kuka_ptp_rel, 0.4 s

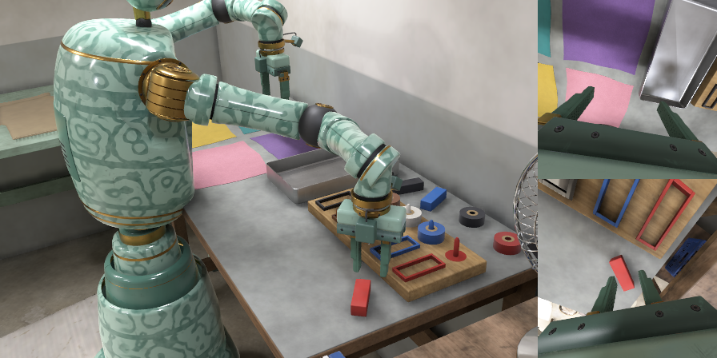R joints 82 20 86 89 65 124 -12, 302 -659 74, -1 -1 -100, 67 -74 0, 38. L joints 114 7 -89 100 -112 110 -122, 410 -37 200, 0 0 -100, 0 -100 0, 110. Torso joints 253. Base. Camera -166 -1363 689, 33 83 -45, 91 -41 -8

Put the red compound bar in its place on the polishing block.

R: PTP_REL {A1 -3.18, A2 -0.35, A3 3.54, A4 0.74, A5 4.59, A6 -2.79, A7 -5.00}
R: GRIP(53.1)
